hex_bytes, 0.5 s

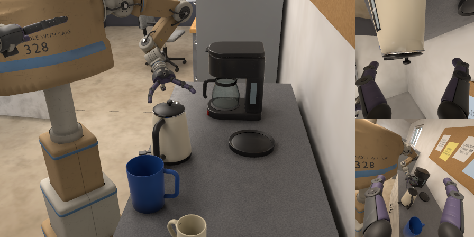R -348 210 910, 43 7 90, 85 -38 -38, 126, tips 0 -74 146, 0 74 147. L -45 565 1257, 30 39 -87, 95 -4 31, 126, tips 0 88 138, 0 -87 138. Camera 784, -2 46 89, 100 4 0

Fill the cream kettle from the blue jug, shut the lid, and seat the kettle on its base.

8077EF7F5800800800000800800800800800800A105878A143F6B3694000800800800800800800
